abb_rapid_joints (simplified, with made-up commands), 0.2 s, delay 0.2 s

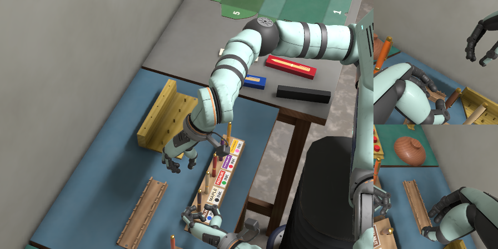R joints 112 12 -65 72 106 -106 97, 481 171 1053, -16 -6 -99, 93 34 -17, 17, tips 13 25 105, 18 54 105, 3 54 105. L joints -3 75 -8 137 9 -18 149, 432 214 971, 32 -92 -23, -94 -33 2, 8, tips 14 -25 90, 15 -54 91, 6 -37 62. Torso joints 206. Base. Camera 319 777 1999, 15 -60 -78, -97 -24 0
T_ROB_R: MoveAbsJ [112.3,12.0,-65.0,72.2,106.2,-105.5,97.0], v10, fine, tool0;
T_ROB_R: g_MoveTo 16.9;
T_ROB_R: Set_thumb [12.9,24.5,104.7];
T_ROB_R: Set_index [18.2,53.8,105.1];
T_ROB_R: Set_middle [3.0,54.2,105.0];
T_ROB_L: MoveAbsJ [-3.3,75.5,-8.2,137.3,9.0,-18.1,149.1], v10, fine, tool0;
T_ROB_L: g_MoveTo 8.2;
T_ROB_L: Set_thumb [14.4,-24.6,90.3];
T_ROB_L: Set_index [14.6,-54.3,91.4];
T_ROB_L: Set_middle [5.6,-36.6,61.8];
Set_torso [205.6];
Set_base [0.0,0.0,0.0];

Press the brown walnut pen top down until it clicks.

T_ROB_R: MoveAbsJ [114.2,20.0,-62.0,73.5,112.7,-109.9,93.0], v200, fine, tool0;
T_ROB_R: g_MoveTo 17.4;
T_ROB_R: Set_thumb [12.6,24.0,104.9];
T_ROB_R: Set_index [18.1,53.9,105.1];
T_ROB_R: Set_middle [3.1,55.1,104.9];
T_ROB_L: MoveAbsJ [-9.3,87.2,11.5,141.3,27.2,-19.8,150.2], v400, fine, tool0;
T_ROB_L: g_MoveTo 8.6;
T_ROB_L: Set_thumb [14.4,-24.7,90.3];
T_ROB_L: Set_index [14.1,-54.6,91.6];
T_ROB_L: Set_middle [5.6,-36.6,62.0];
